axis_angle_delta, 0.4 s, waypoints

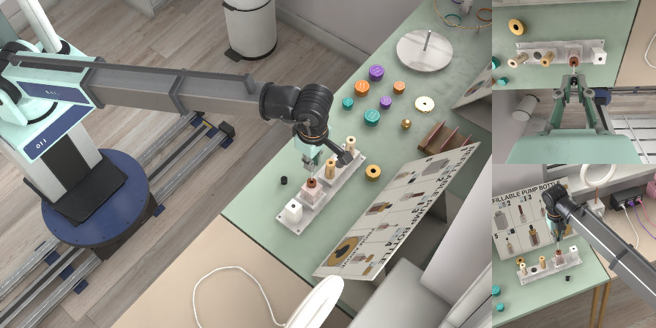R 854 295 984, 0 0 -100, -1 -100 0, 12. Base. Camera 1248 -250 2127, -39 33 -86, 75 65 -9

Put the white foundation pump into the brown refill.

position: 0.0 0.0 -2.5; rotation: -0.37 0.23 -0.90 0.5; gripper: 0.9
base: 0.0 0.0 0.0
